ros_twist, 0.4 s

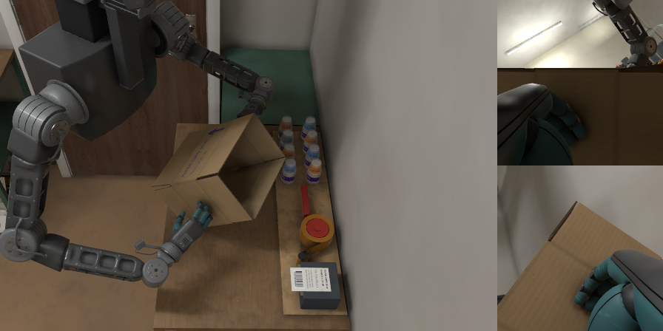R 324 -62 181, -44 85 -28, 63 51 58, 50, tips 15 13 125, 21 78 125, 4 79 125, -12 81 122. L 291 265 174, 18 -69 -71, -6 71 -70, 51, tips 15 -14 125, 21 -80 125, 4 -80 125, -12 -81 122. Base. Camera 865 -750 1398, -30 58 -76, 86 51 5

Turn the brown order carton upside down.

right_twist: {linear: {x: -0.012, y: -0.096, z: 0.003}, angular: {x: -0.09, y: -0.61, z: -0.33}}
right_gripper: {position: 0.058}
right_thumb: {thumb_x: 0.000, thumb_y: 0.000, thumb_z: 0.000}
right_index: {index_x: 0.000, index_y: 0.005, index_z: 0.001}
right_middle: {middle_x: 0.000, middle_y: 0.005, middle_z: 0.001}
right_ring: {ring_x: 0.000, ring_y: 0.000, ring_z: 0.000}
left_twist: {linear: {x: 0.133, y: -0.092, z: 0.015}, angular: {x: 0.11, y: -0.59, z: -0.41}}
left_gripper: {position: 0.059}
left_thumb: {thumb_x: 0.000, thumb_y: 0.000, thumb_z: 0.000}
left_index: {index_x: -0.002, index_y: -0.002, index_z: 0.000}
left_middle: {middle_x: -0.001, middle_y: -0.002, middle_z: 0.001}
left_ring: {ring_x: 0.000, ring_y: 0.000, ring_z: 0.000}
cmd_vel: {linear: {x: 0.000, y: 0.000}, angular: {z: 0.000}}
